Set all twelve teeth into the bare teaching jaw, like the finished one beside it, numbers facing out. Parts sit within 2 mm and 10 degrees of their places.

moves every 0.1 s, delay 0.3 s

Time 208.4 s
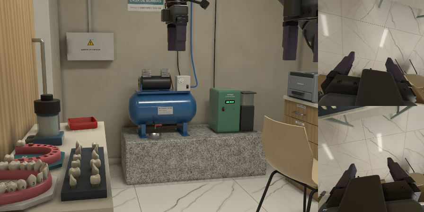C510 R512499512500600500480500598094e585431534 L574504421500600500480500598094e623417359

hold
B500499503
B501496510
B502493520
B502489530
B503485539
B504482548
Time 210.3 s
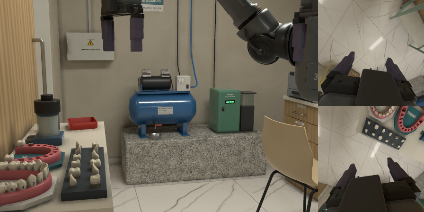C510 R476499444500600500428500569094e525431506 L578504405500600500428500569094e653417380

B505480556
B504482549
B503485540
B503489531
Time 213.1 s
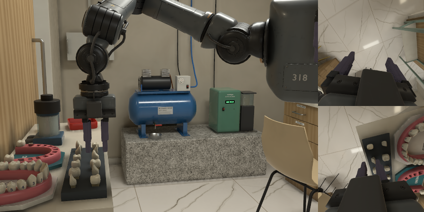C510 R461558439501600500401501487028e479459504 L584504398500600500409500541094e664417401

hold
R500500500
hold
hold
hold
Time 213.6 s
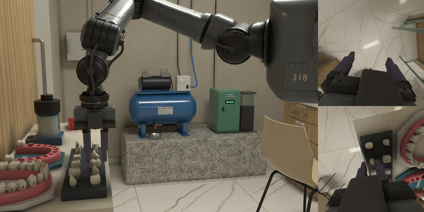C510 R460565441500600500402500482028e478462505 L584504398500600500409500541094e663417401

R499502501
R498504502
R497504503
R498505503
R499508502
R500512501
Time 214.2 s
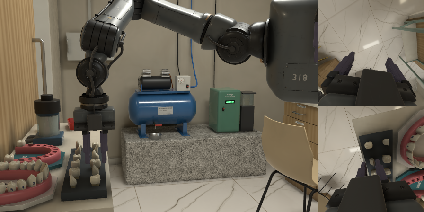C510 R460566442500600500402500482028e477463505 L584504398500600500409500541094e663417401

R500513500
R500512500
R500509500
R500506500
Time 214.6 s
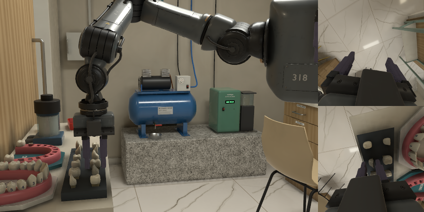C510 R459571443500600500402500482028e477464505 L584504398500600500409500541094e663417401

hold
hold
R500500499500500500480
hold
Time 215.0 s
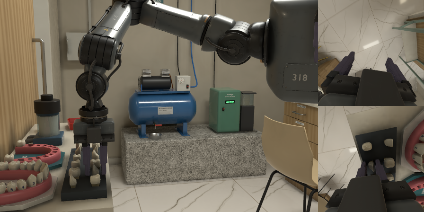C510 R459574443500600500402500482028e476466504 L584504398500600500409500541094e663417401

hold
hold
hold
hold
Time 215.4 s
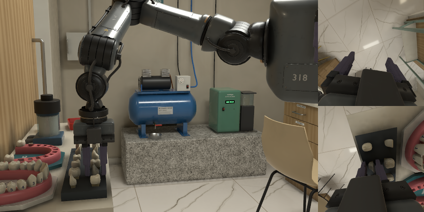C510 R459574442500600500402500482028e476467504 L584504398500600500409500541094e663417401

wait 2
R500493500
R500485500
R500478501e506487505
R499473501500499500500
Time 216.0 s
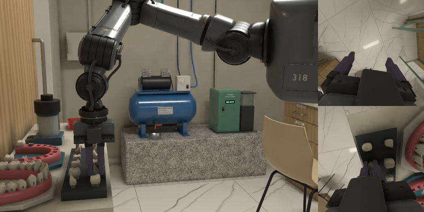C510 R459574442500600500402500482015e476467504 L584504398500600500409500541094e663417401

R497471503500493500500
R494474506500486499500
R488480511500473499500
R483487517501461500500
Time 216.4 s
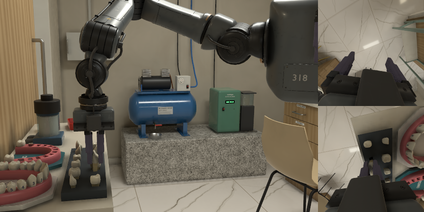C510 R459565443500600500402500482015e478462506 L584504398500600500409500541094e664417401

R480494521500453501500
R478498522500449500500e510482501
R477499523500447500500
R477500523500446501500
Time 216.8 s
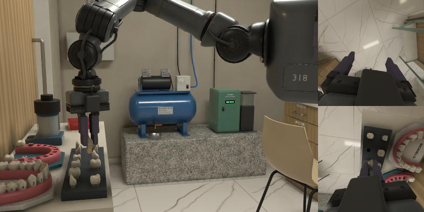C510 R454556448501600500416501445015e482455509 L584504398500600500409500541094e664417401

R477501522500446501500
R477500522500446500500
R477500523500446500500
R477500523500446500500e505489486
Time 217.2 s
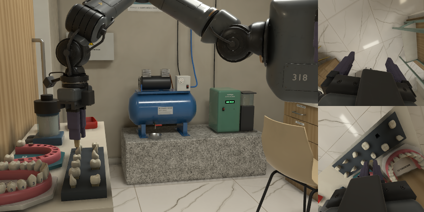C510 R444555458500600500481500402015e486448509 L584504398500600500409500541094e664417401

R477501523500446500500e503491484
R477501522500447500500e501494485
R479502521500451501500e499497486
R481502518500456501500
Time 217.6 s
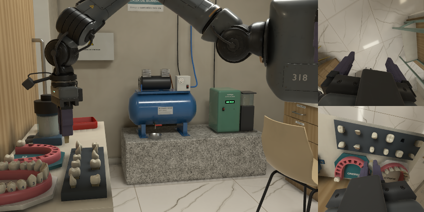C510 R435555467500600500551500414015e488443504 L584504398500600500409500541094e663417401

R487501513500468500500
R492500508500481500500
R496500504500491500500
R499501501500497500500
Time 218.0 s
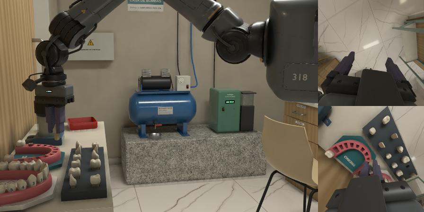C510 R426556476500600500596500474015e488442498 L584504398500600500409500541094e663417401

hold
hold
hold
hold
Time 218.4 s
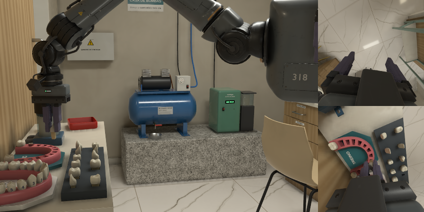C510 R423556479500600500600500500015e488442497 L584504398500600500409500541094e663417401

hold
R499505501
R499512502
R500517502
R500520501499500500500
R500519500
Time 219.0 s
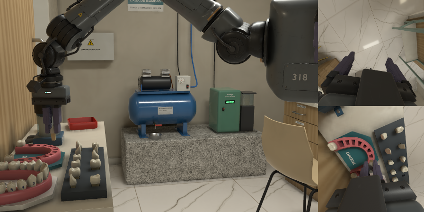C510 R422558480500600500600500499015e487443497 L584504398500600500409500541094e663417401

R500517500
R500514499
R500512500
R500509500
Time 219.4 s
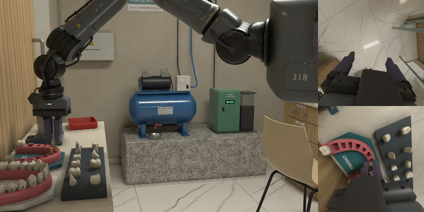C510 R423566480500600500600500499015e484447497 L584504398500600500409500541094e663417401

R500506500
hold
R500501500
hold
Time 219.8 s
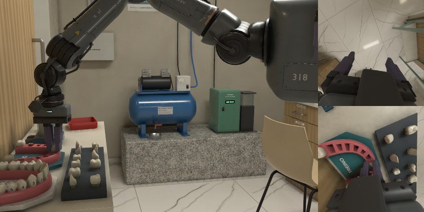C510 R422571480500600500600500499015e482451497 L584504398500600500409500541094e663417401

hold
R500500500500500500510
hold
hold
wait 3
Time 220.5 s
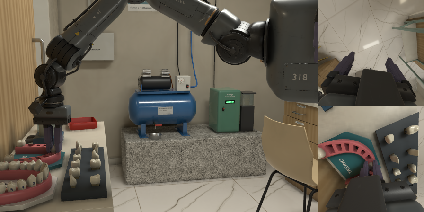C510 R422572480500600500600500499019e481451497 L584504398500600500409500541094e663417401

R500493500
R500485500
R500481500
R501482500500499499503
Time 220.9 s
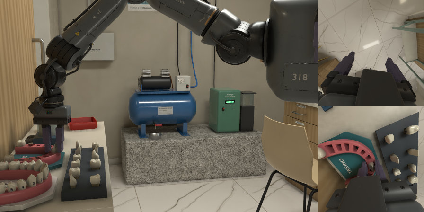C510 R422572480500600500600500499025e481451497 L584504398500600500409500541094e663417401

R507489501500497499500
R515496502500495500500
R528502505500492500500
R535504506500489500500
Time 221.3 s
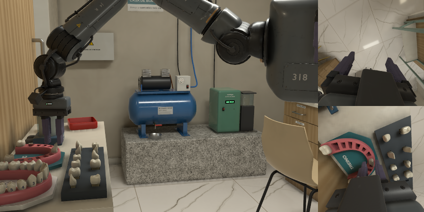C510 R423564480500600500600500500025e484447497 L584504398500600500409500541094e663417401

R530507505500490500500
R520508503500494500500
R510505502
R503502501500499500500
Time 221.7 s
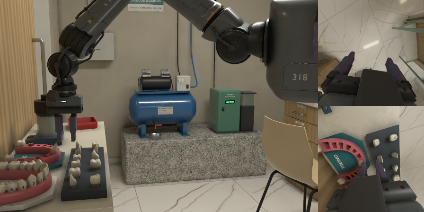C510 R432564481500600500600500510028e489441499 L584504398500600500409500541094e663417401

R500500500
hold
hold
hold
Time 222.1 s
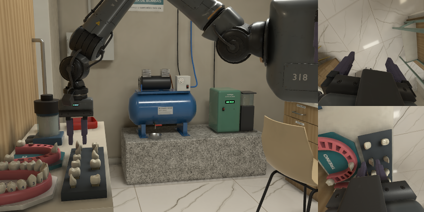C510 R439567483500600500598500518028e490440500 L584504398500600500409500541094e663417401

hold
R500504500
R499509500
R500512500
R500513501
R500511500
